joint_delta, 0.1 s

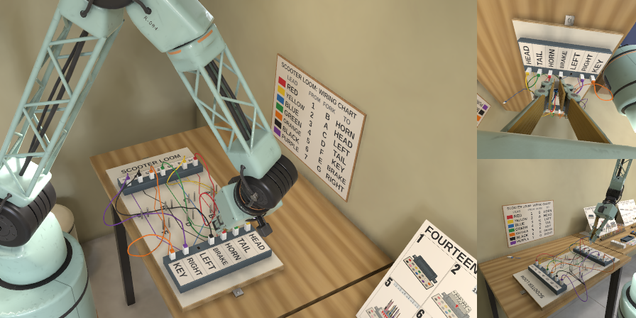R joints 77 25 126 31 56 27, 274 -420 146, 34 43 -83, -78 62 0, 12. Torso joints 17. Camera -566 -784 1029, 75 30 -59, 39 -92 4

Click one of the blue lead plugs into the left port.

R532526500509547452488
